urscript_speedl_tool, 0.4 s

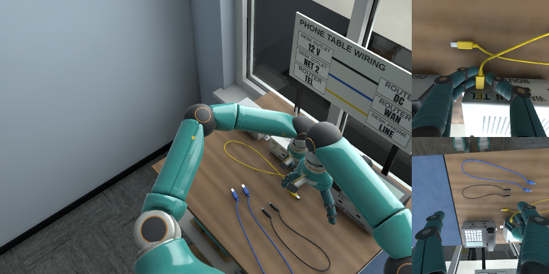R 201 895 553, 0 100 0, -62 0 78, 126, tips 0 -75 146, 12 74 147, -12 74 147. L 233 1130 798, 7 100 2, -60 2 80, 13, tips 0 17 145, 12 -11 146, -12 -15 147. Base. Camera 1175, -5 76 65, 100 7 0

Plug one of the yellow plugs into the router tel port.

speedl(in_tool([0.000, 0.000, 0.000, 0.00, 0.00, 0.00]), a=5) # right
rq_move(0) # right
set_thumb([0.000, 0.000, 0.000]) # right
set_index([0.000, 0.000, 0.000]) # right
set_middle([0.000, 0.000, 0.000]) # right
speedl(in_tool([0.000, 0.000, 0.000, 0.00, 0.00, 0.00]), a=5) # left
rq_move(249) # left
set_thumb([0.000, -0.022, -0.007]) # left
set_index([0.000, 0.012, -0.005]) # left
set_middle([0.000, 0.016, -0.006]) # left
set_base([0.000, 0.000, 0.000])
